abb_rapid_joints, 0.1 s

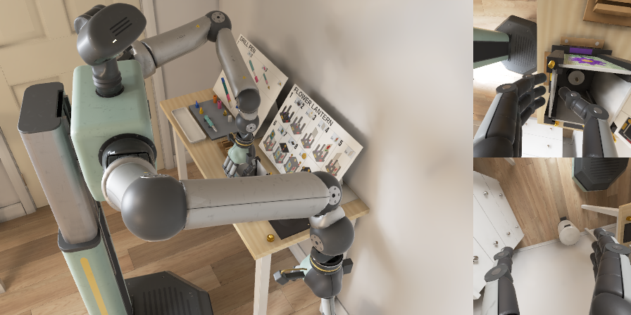R joints -5 127 -3 105 -70 33 22, 413 -531 354, 0 0 -100, 0 100 0, 126, tips 0 -75 145, 23 74 147, 0 74 147, -23 74 147. L joints 100 27 -121 115 -61 5 8, 406 108 116, -13 -4 -99, 97 21 -13, 21, tips 0 20 145, 23 -18 147, 0 -18 147, -23 -18 147. Torso joints 759. Base. Camera 135 -968 1209, 18 72 -67, 97 -24 0
T_ROB_R: MoveAbsJ [-5.2,127.0,-3.3,105.0,-69.9,33.0,21.7], vmax, fine, tool0;
T_ROB_R: g_MoveTo 126.1;
T_ROB_R: Set_thumb [0.0,-75.3,145.1];
T_ROB_R: Set_index [23.0,73.6,146.7];
T_ROB_R: Set_middle [0.0,73.6,146.7];
T_ROB_R: Set_ring [-23.0,73.6,146.7];
T_ROB_L: MoveAbsJ [100.4,26.5,-120.6,115.3,-61.0,5.1,7.9], vmax, fine, tool0;
T_ROB_L: g_MoveTo 20.5;
T_ROB_L: Set_thumb [0.0,20.4,144.7];
T_ROB_L: Set_index [23.0,-17.8,146.7];
T_ROB_L: Set_middle [0.0,-17.9,146.7];
T_ROB_L: Set_ring [-23.0,-17.8,146.9];
Set_torso [758.9];
Set_base [0.0,0.0,0.0];

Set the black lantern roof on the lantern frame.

T_ROB_R: MoveAbsJ [-5.1,127.0,-3.4,105.0,-69.9,32.9,21.7], vmax, fine, tool0;
T_ROB_L: MoveAbsJ [101.7,26.9,-119.7,116.3,-61.9,6.2,8.6], vmax, fine, tool0;
T_ROB_L: g_MoveTo 21.5;
T_ROB_L: Set_thumb [0.0,21.4,144.7];
T_ROB_L: Set_index [23.0,-18.2,146.7];
T_ROB_L: Set_middle [0.0,-18.2,146.7];
T_ROB_L: Set_ring [-23.0,-18.1,146.8];
Set_base [0.1,-0.1,0.0];
